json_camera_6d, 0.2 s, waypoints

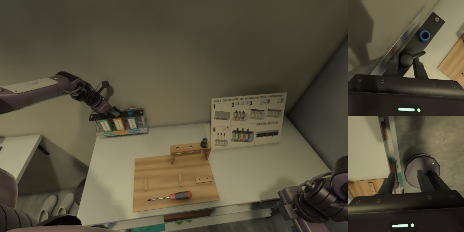R 342 317 493, 5 67 74, 11 73 -67, 50. L -305 -21 822, 36 37 86, 65 56 -51, 31. Base. Head 16 47. Camera 808, 0 -68 -73
{"right": {"position": [0.342, 0.317, 0.493], "rotation": [0.993, -0.113, 0.041, 0.111, 0.732, -0.673], "gripper": 0.050}, "left": {"position": [-0.305, -0.021, 0.822], "rotation": [0.669, -0.742, 0.043, 0.651, 0.558, -0.515], "gripper": 0.031}, "base": [0.000, 0.000, 0.000], "head": [0.280, 0.820]}

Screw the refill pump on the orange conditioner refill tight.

{"right": {"position": [0.342, 0.317, 0.493], "rotation": [0.993, -0.112, 0.041, 0.111, 0.732, -0.672], "gripper": 0.050}, "left": {"position": [-0.305, -0.021, 0.823], "rotation": [0.689, -0.725, 0.027, 0.624, 0.573, -0.531], "gripper": 0.046}, "base": [0.000, 0.000, 0.000], "head": [0.280, 0.820]}
